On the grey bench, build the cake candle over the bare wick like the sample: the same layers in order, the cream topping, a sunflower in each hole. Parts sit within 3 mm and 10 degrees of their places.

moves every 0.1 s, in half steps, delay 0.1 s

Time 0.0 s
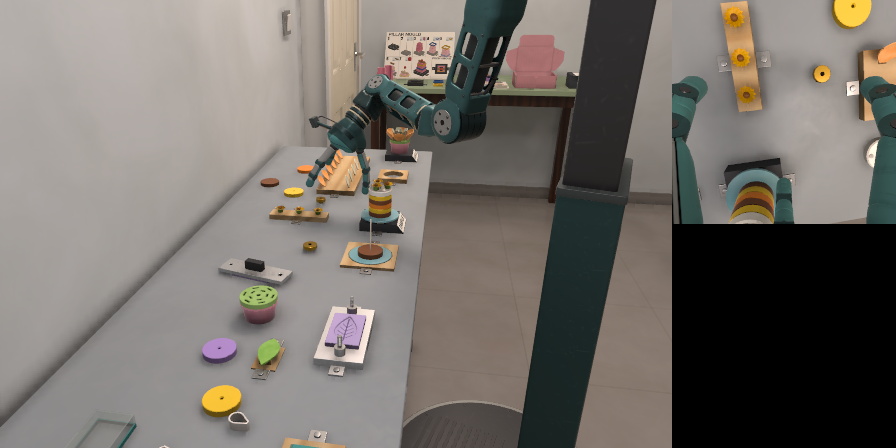C524 R495618587472595516571509570148t500416653i573542653m427542653e560570534

hold
R493496497500496502500t500506500i495497500m505497500
R480492491503492504500t500512500i490494500m510494500
R462484478503482508500t500511500i490494500m510494500
R441472461506470511500t500509500i491495500m509495500
R429464443507462515500t500506500i491495500m509495500
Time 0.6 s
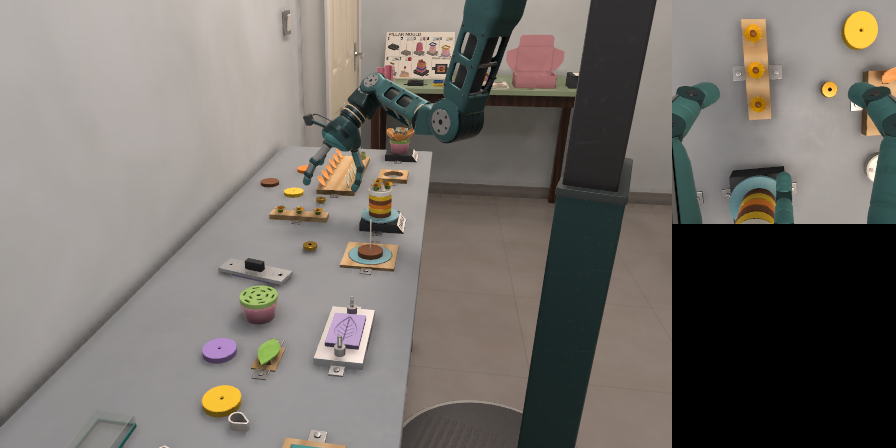C524 R489615583466593515563511577128t500428653i562536653m438536653e559570535

R428458425507458517500t500505500i491495500m509495500
R440458409509456517500t500505500i492495500m508495500
R454458398509456519500t500507500i497498500m503498500
R474460393507456519500t500508500i497498500m503498500
R489460388507456517500t500501500i494497500m506497500
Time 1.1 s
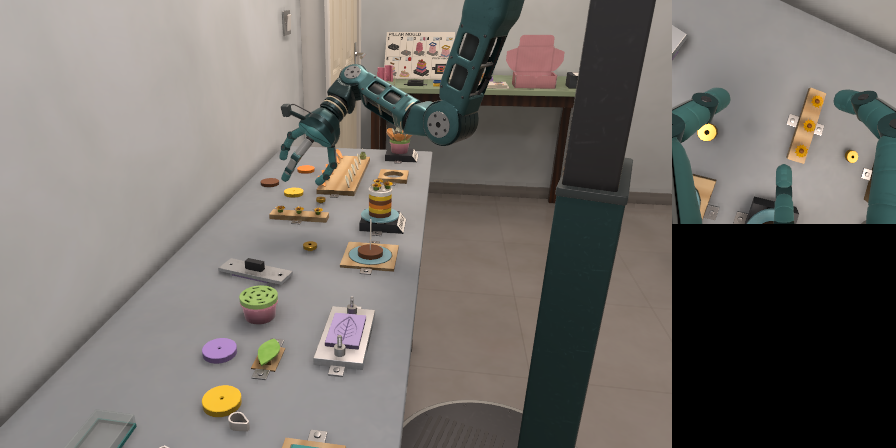C524 R473604560448585505527510596105t500438653i552530653m448530653e555570531

R503462388507460515500t500509500i481489498m519489498
R517466387505462515500t500501500i500500499m500500499
R530468391505462515500t500501500i505503500m495503500
R540470400506464513500
R542476414504470511500
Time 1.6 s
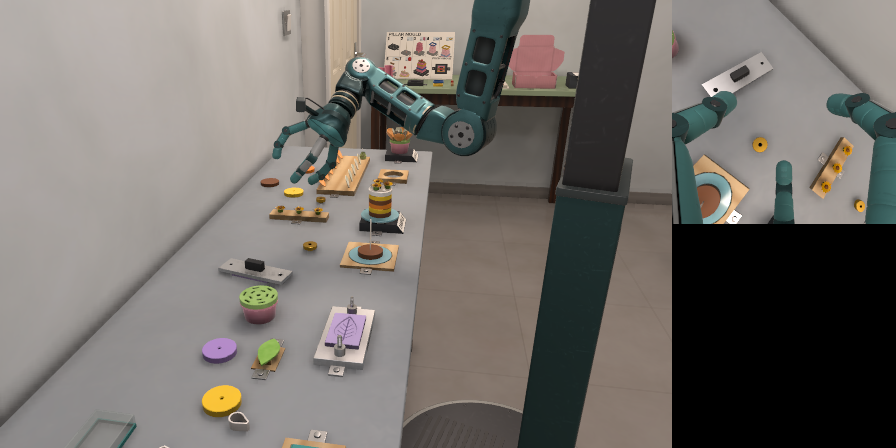C524 R476594529437577489489504599096t500442653i548528652m452528652e563572521

R539482430502476510500
R530486452501484508500
R520492472501490504500
R510496486500494502500
hold
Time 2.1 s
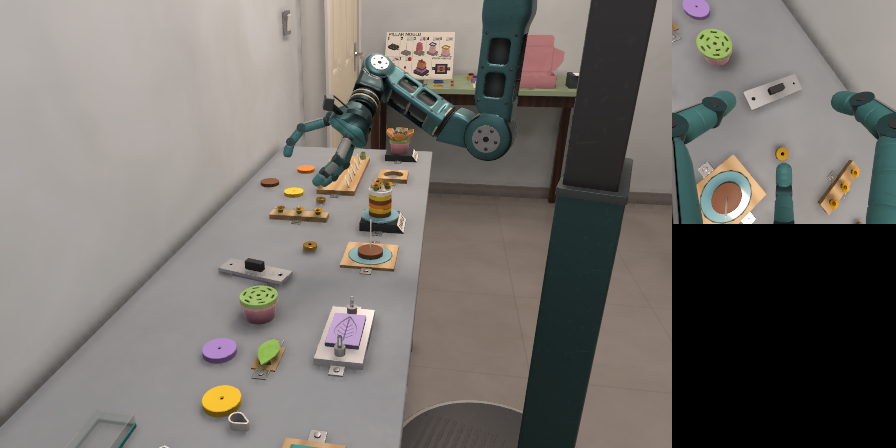C524 R485590514434573481472500596099t500442653i550529653m450529653e572573516

hold
hold
B501500504
B503500513
B507500526
B510500538
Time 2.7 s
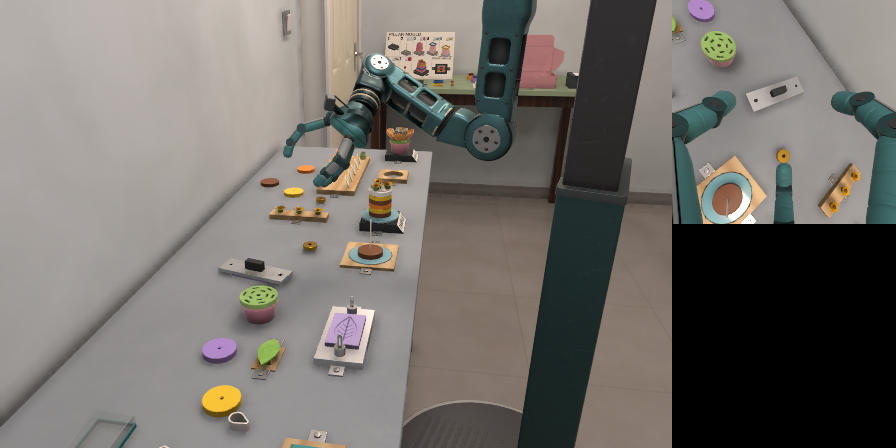C524 R484589513434572479470500595099t500442653i550529653m450529653e572573515

R496502499 B513501550
B515501559
B517501566
B518501571
B519501575
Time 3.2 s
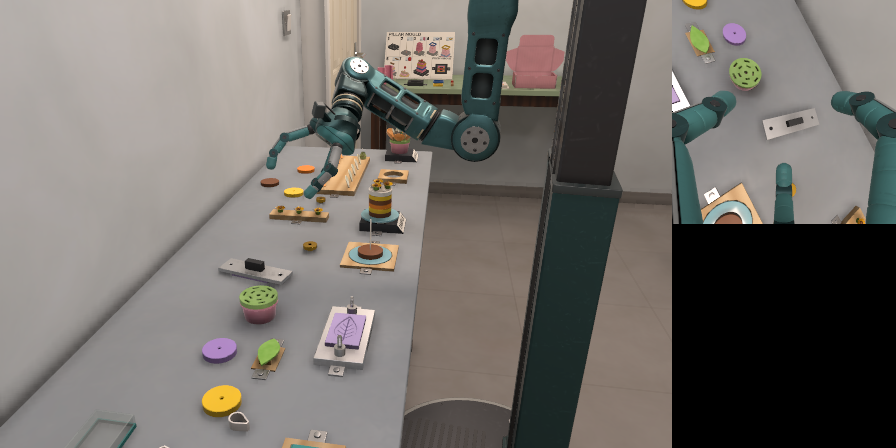C524 R478590495440573467452500588099t500442653i550529653m450529653e564573515

R500500498 B520501575
B520501574
B518501572
B517501567
B515501558
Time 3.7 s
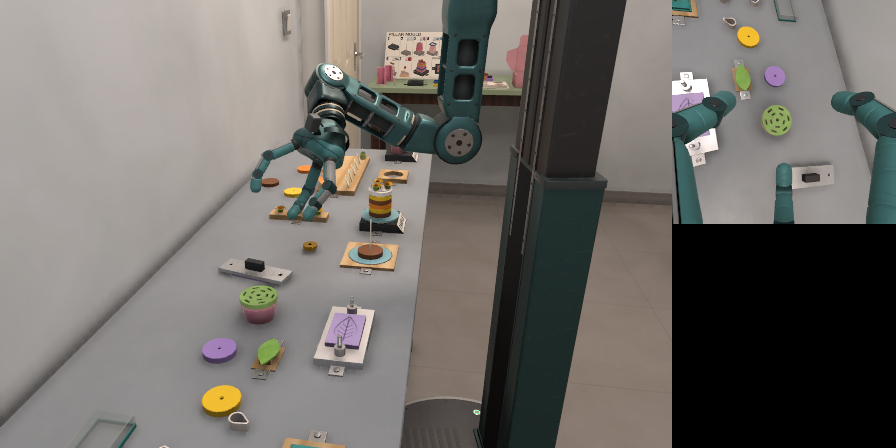C524 R476590467451573451430500571099t500442653i550529653m450529653e553573511

R502498501 B513501548
B509501537
B506501525
R501500503 B503500513
hold
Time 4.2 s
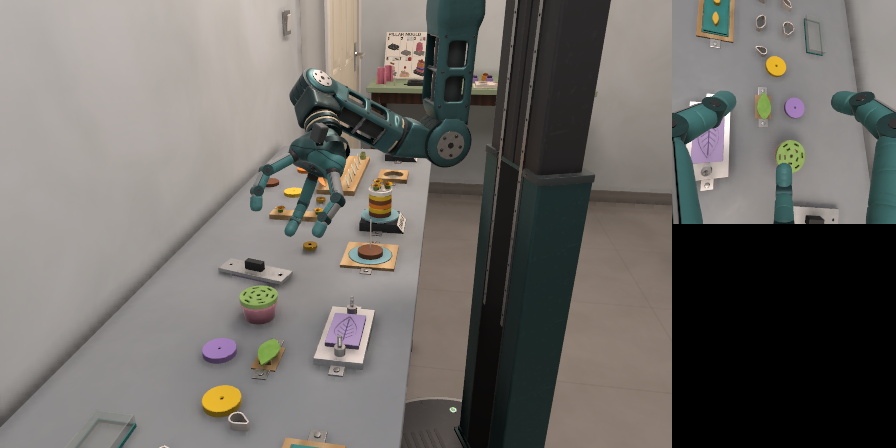C524 R478590451460573444419500558099t500442653i550529653m450529653e547573507

hold
hold
hold
hold
R500502500
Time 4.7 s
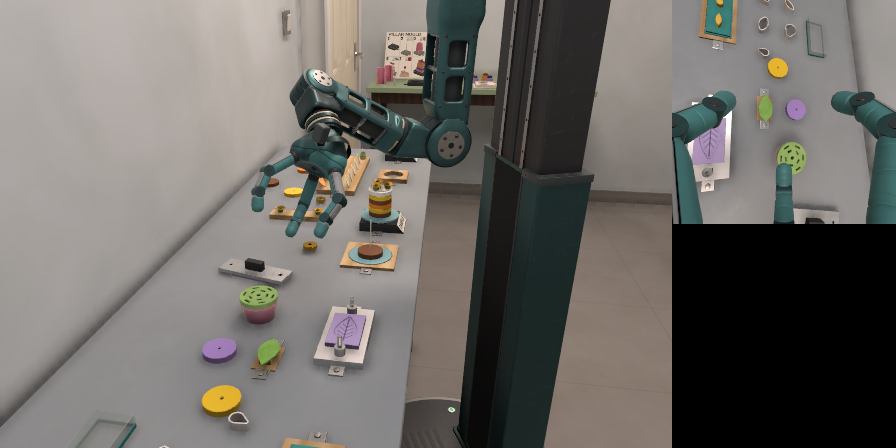C524 R479590451461573444418500557099t500442653i550529653m450529653e547573507

R500512500e500512500
R500528500e500528500
R500538500e500540500
R500540500e500542500
R500532500e498536499
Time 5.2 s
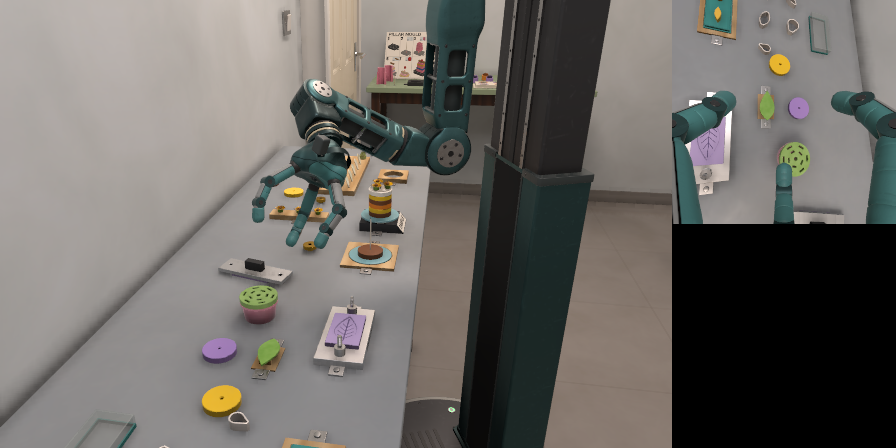C524 R479595451461573444418500557099t500442653i550529653m450529653e547578507

R500516500e498520499
hold
R500500500
hold
hold
R492510489500494504500
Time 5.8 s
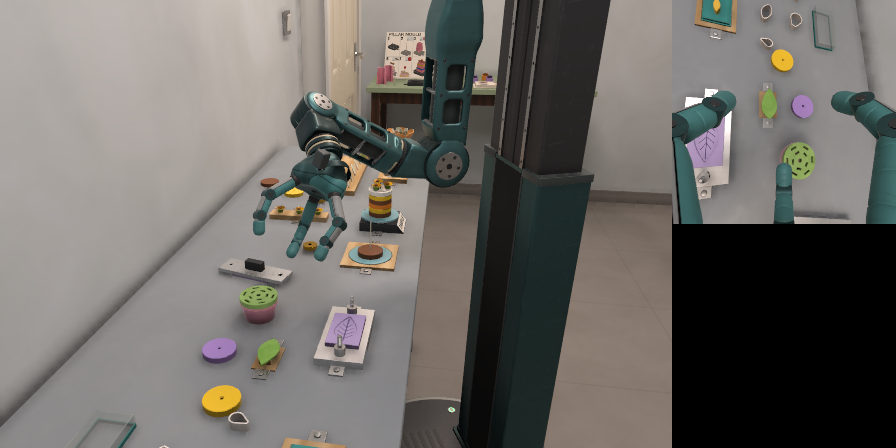C524 R479599451461573444418500557099t500442653i550529653m450529653e546583507

R482520474500488509500
R467536452501478514500
R453550431502468522500
R443560416501460528500
R440566410500456530500
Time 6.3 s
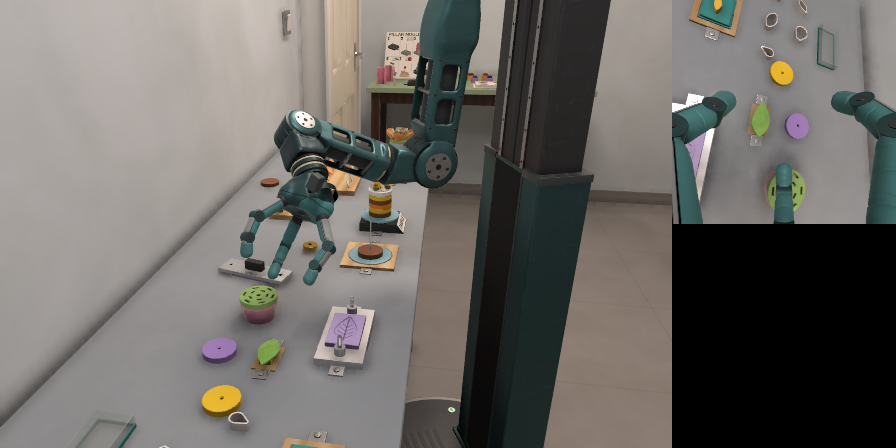C524 R472607441462568438410490543099t500442653i550529653m450529653e538582504

R440566410501456528500
R442562414501458528500
R451552427500464525500
R459542441500472521500
R472530460501482514500
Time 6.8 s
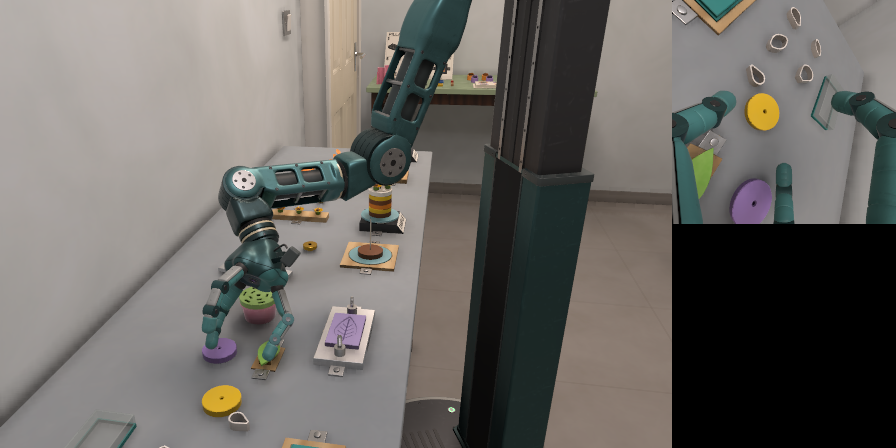C524 R457623417473560425406466507099t500442653i550529653m450529653e515575491

R486516476502490508500
R493508492
R496500498502498501500
R500500500
R500500500500500500500
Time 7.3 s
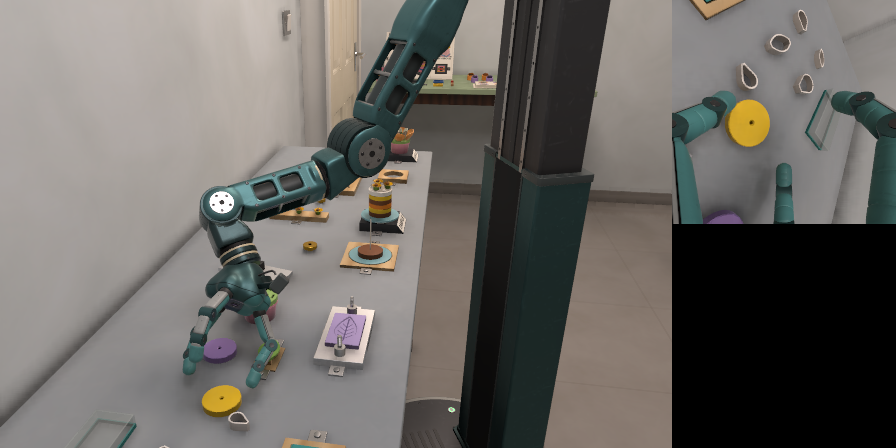C524 R453628411476559423409459497099t500442653i550529653m450529653e506570485

R501504498t500503500i498499500m502499500
R504522489500498500500t500508500i493496500m507496500
R507540479t500511500i490494500m510494500
R504538480500498500500t500510500i490494500m510494500
R503528490t500511500i490494500m510494500
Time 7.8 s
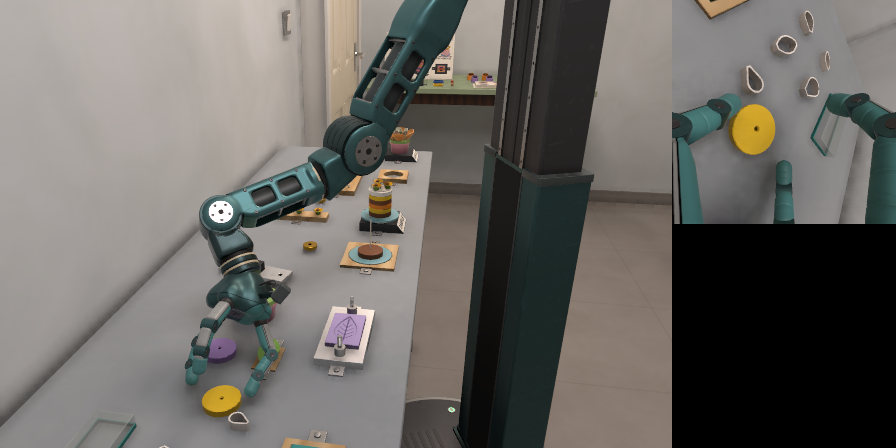C524 R453632408477558422409459496086t500449653i544526653m456526653e504568483

R501516498t500512500i490494500m510494500
R500508500t500513500i489494500m511494500
R500508500t500502499i498499499m502499499
R500508500t500503498i497498498m506496498
Rt500507497i494497497m511494496
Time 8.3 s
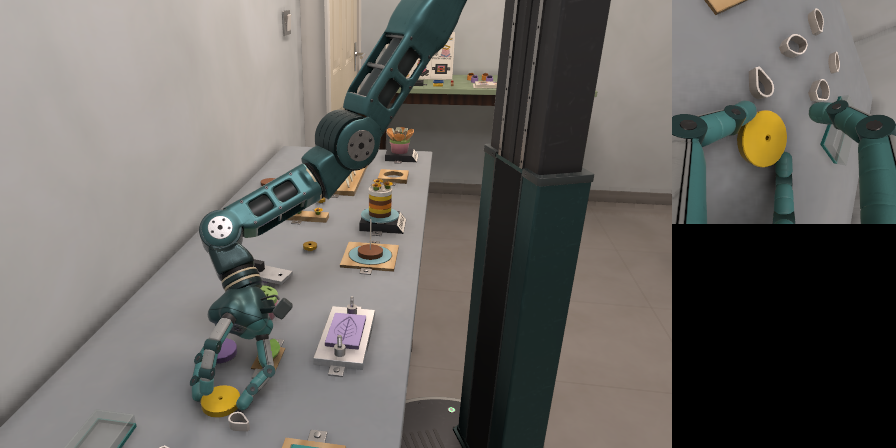C524 R454636407477558422409459496060t500461653i531518653m465520653e501565481

Ri493496498m512493497
hold
hold
R499498502m511494497
R499488502
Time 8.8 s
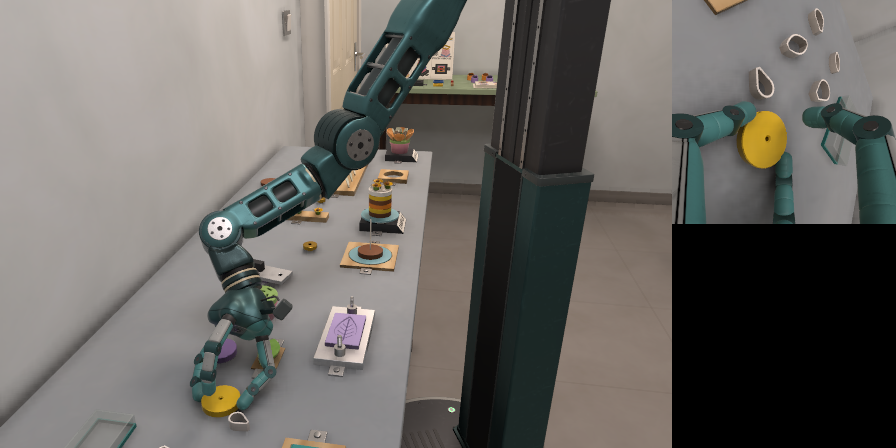C524 R454637407478558422409459496055t500462652i525514650m466520652e501565480

R504470500500498500500
R516456504
R544446511500494500500
R571444516500492500500
R592448519500490500500
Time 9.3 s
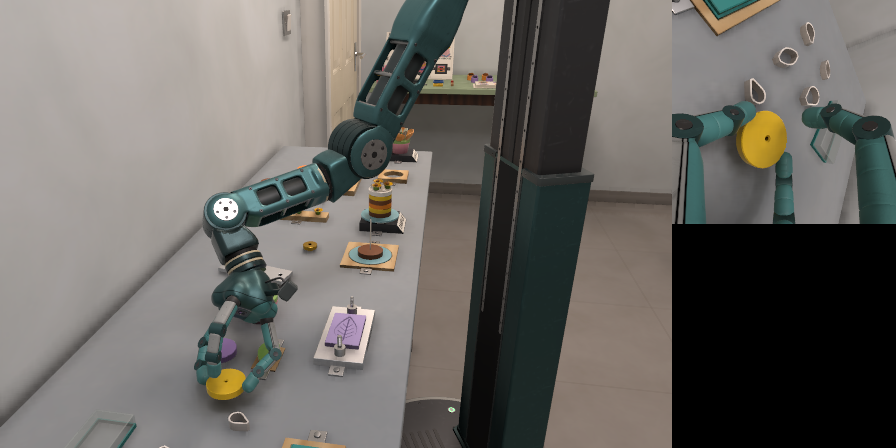C524 R458628408479559422409460494055t500461652i524514650m466520652e509571485

R607454522498486499500
R616460525498484499500
R621464525498484499500
R621466525498484499500
R621470525498484499500
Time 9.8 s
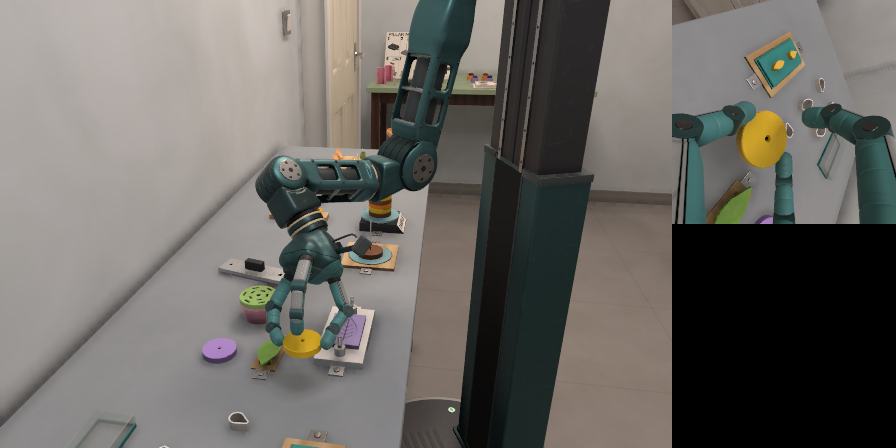C524 R487616414489559420410460483055t500461652i524514650m466520652e531581496

R621472525498484499500
R621474525500484500500
R619476524500484500500
R619476524498484499500
R619478524498486499500
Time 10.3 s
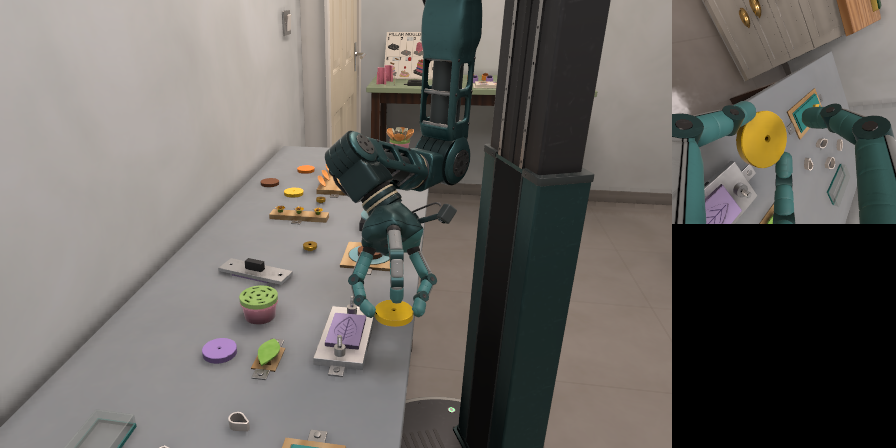C524 R521608421500559419413460470055t500461652i524514650m466520652e549583510

R616480525498486499500
R599482522498486499500
R582486517498488499500
R558492511500492500500
R536496506501494498500
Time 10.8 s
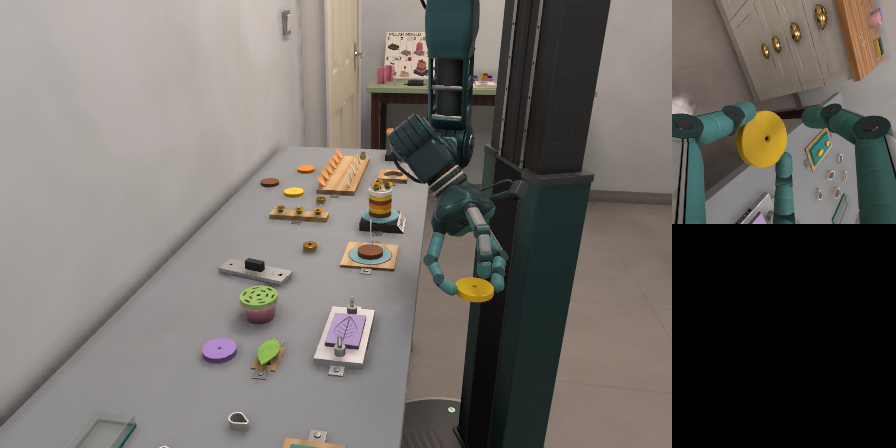C524 R550603427509558419418459461055t500461652i524514650m466520652e554580525

R519498503
R506498501498498499500
hold
hold
hold
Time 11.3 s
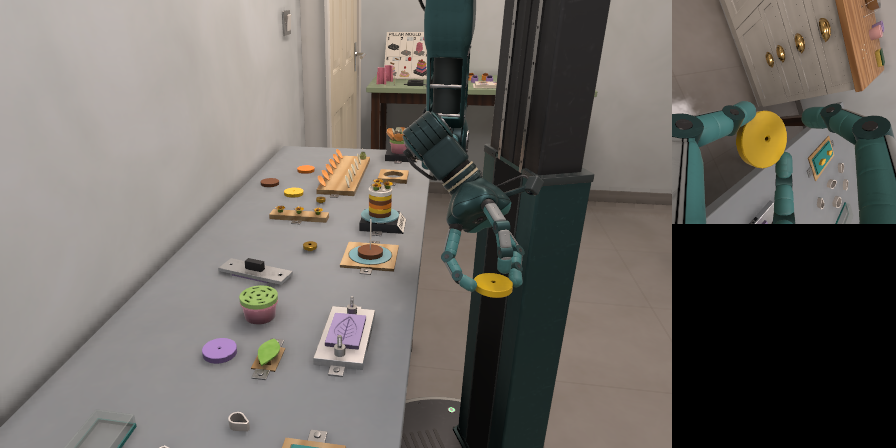C524 R555602428512558420418460459055t500461652i524514650m466520652e553580528

B497500496
B489500487
B478500474
B468501462
B460502450
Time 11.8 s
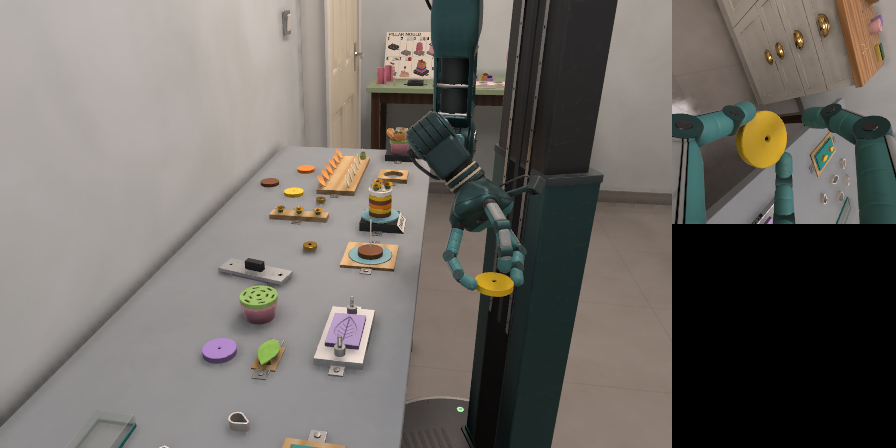C524 R556602430508558419416460463055t500461652i524514650m466520652e558580529

R506500501 B453503442
B446503436
B441504431
R501500498 B438504426
B437505424
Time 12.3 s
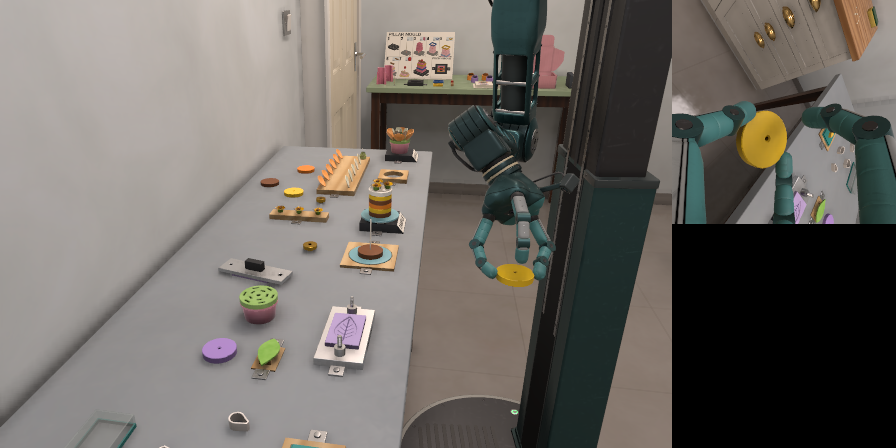C524 R566602436488558419410460484055t500461652i524514650m466520652e589580532

B436505424
B437505426
B441504432
B446503437
B453503444
